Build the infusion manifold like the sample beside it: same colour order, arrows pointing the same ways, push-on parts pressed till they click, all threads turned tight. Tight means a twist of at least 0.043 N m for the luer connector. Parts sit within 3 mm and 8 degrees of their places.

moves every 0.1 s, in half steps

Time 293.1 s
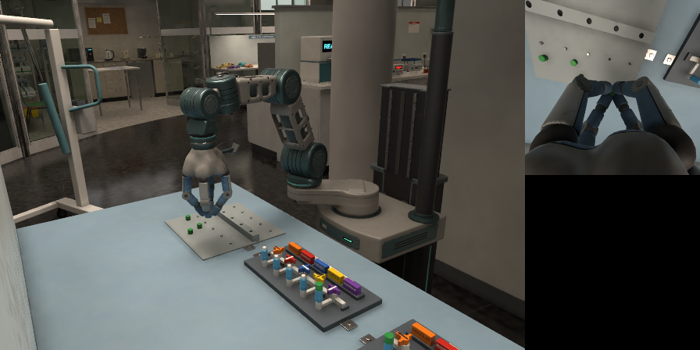C519 R464599479500600500501500400007t500486656i513500657m500513657r487500657e509533536

R577490410500510500500e518502450
R579500409500510500500e517506447
R579502409500512500500
R579500409500512500500
R577500410500510500500
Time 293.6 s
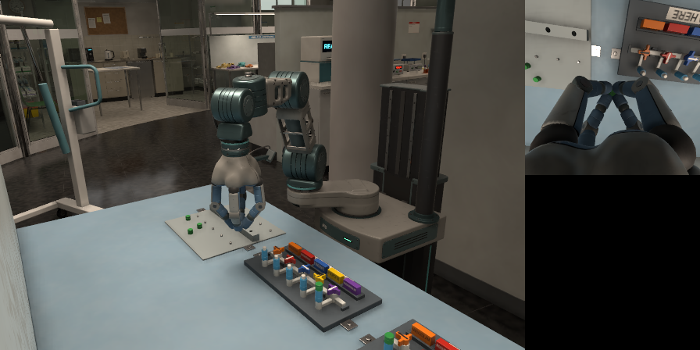C519 R482597458500600500492500400007t500486656i513500657m500513657r487500657e514534521

R577500410500510500500
R578500411500510500500
R578500411498510501500
R576502412498508501500
R570502420500506500500
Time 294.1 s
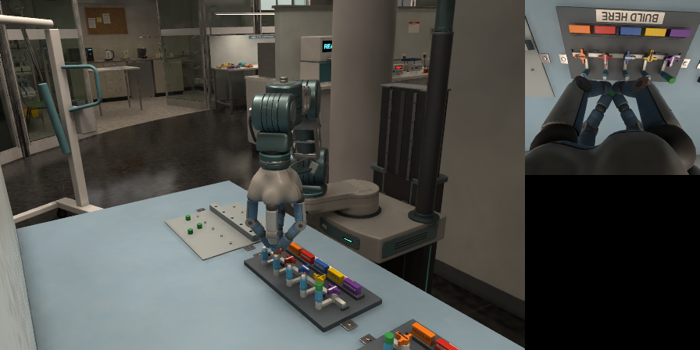C519 R505597433500600500482500402007t500486656i513500657m500513657r487500657e521538502

R561504431500506500500
R545504449
R527506467
R514508483
R505508494
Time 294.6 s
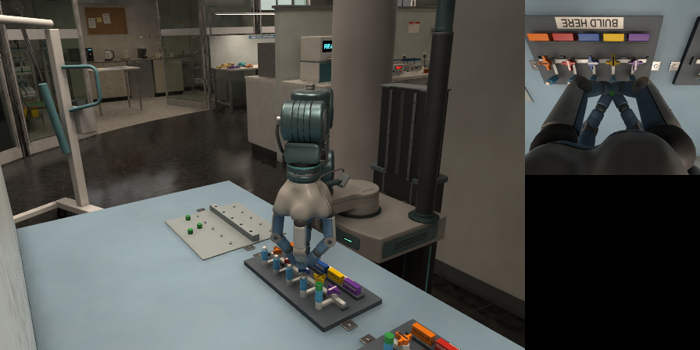C519 R515599420500600501479501402007t500486656i513500657m500513657r487500657e527541491

Re495496506
R498502501
hold
hold
hold
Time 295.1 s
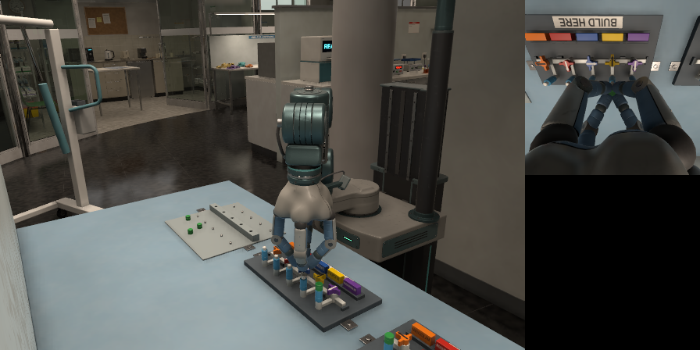C519 R515600420500600500479500402007t500486656i513500657m500513657r487500657e526541491

hold
hold
R500516500
R500532500
R498530501
R498518501
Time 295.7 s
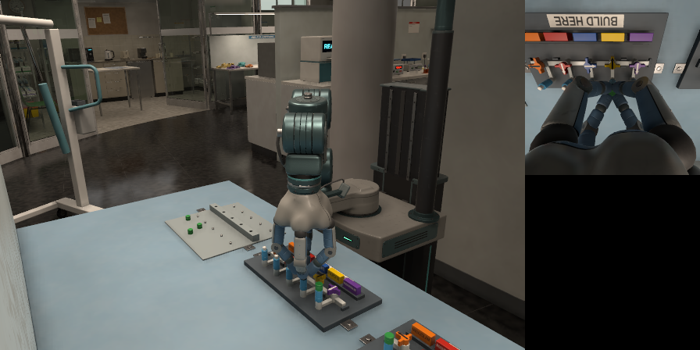C519 R515604420500600501479500402007t500486656i513500657m500513657r487500657e526541491

R500508500
hold
hold
hold
hold
R500510500t500520487i468500476m500467476r532500477
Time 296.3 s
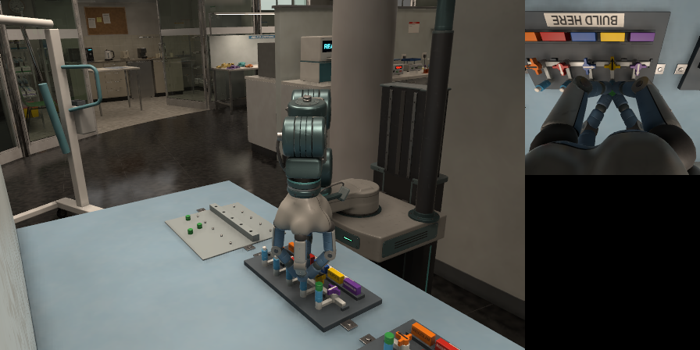C519 R515606420500600500479500402007t500486656i513500657m500513657r487500657e525541491

R500520500t500528480i458500463m500457462r542500464
R500526500t500529479i457500461m500456460r543500462
R500534500t500529479r543500461
R498534501t500530478i457500461m500456460
hold
R498524501
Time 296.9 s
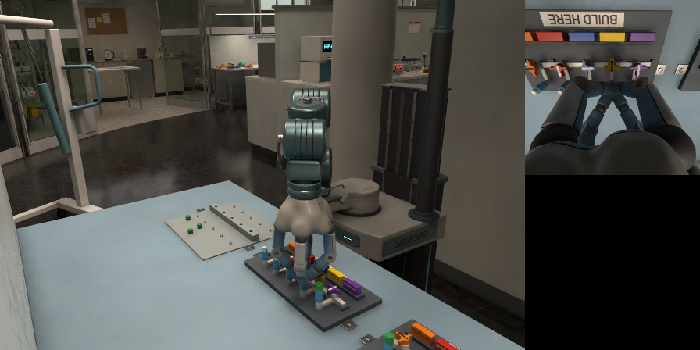C519 R515607420499600499479499402006t500487655i512500656m500512657r487500656e525541492

R498514501
R498504501
R498496501
R498494501
hold
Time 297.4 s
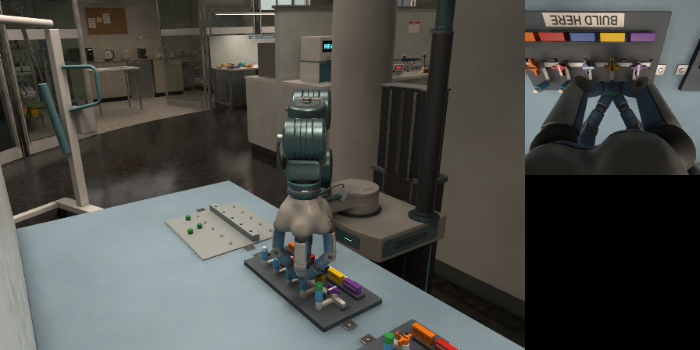C519 R515606420500600500480500402006t500487656i512500656m500512657r487500656e525541492

hold
Rt500516491i475500484m500474483r525500484
Rt500501500i499500500m500501500r499500500
Rt500498500i502500500m500502500r498500500
Rt500496499i504500499m500504499r496500499
Rt500493499i507500499m500508499r493500499
Rt500492501i508500500m500509500r493500501
